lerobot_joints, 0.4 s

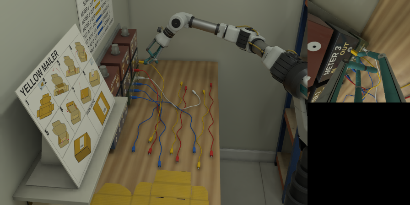R joints 130 100 -107 66 -94 64 -13, 501 -833 154, 56 -24 -79, -73 31 -61, 31, tips 0 53 155, 4 -1 196, -8 2 199. Torso joints 259. Base. Camera 891 945 1038, -20 -82 -53, -97 25 -3
{"j1.pos": 129.7, "j2.pos": 100.0, "j3.pos": -107.4, "j4.pos": 65.8, "j5.pos": -93.9, "j6.pos": 64.1, "j7.pos": -12.7, "grip.pos": 18, "thumb_x.pos": 0.0, "thumb_y.pos": 52.9, "thumb_z.pos": 154.5, "index_x.pos": 4.4, "index_y.pos": -1.0, "index_z.pos": 195.9, "middle_x.pos": -7.5, "middle_y.pos": 1.9, "middle_z.pos": 198.6, "t1.pos": 258.9, "forward.pos": 0.0, "left.pos": 0.0, "turn_left.pos": 0.0}

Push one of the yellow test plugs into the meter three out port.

{"j1.pos": 129.6, "j2.pos": 98.7, "j3.pos": -107.1, "j4.pos": 64.7, "j5.pos": -93.6, "j6.pos": 64.3, "j7.pos": -12.5, "grip.pos": 22, "thumb_x.pos": 0.0, "thumb_y.pos": 53.4, "thumb_z.pos": 154.7, "index_x.pos": -13.8, "index_y.pos": -2.2, "index_z.pos": 188.8, "middle_x.pos": 9.6, "middle_y.pos": -2.2, "middle_z.pos": 192.7, "t1.pos": 258.9, "forward.pos": 0.1, "left.pos": 0.0, "turn_left.pos": 0.0}
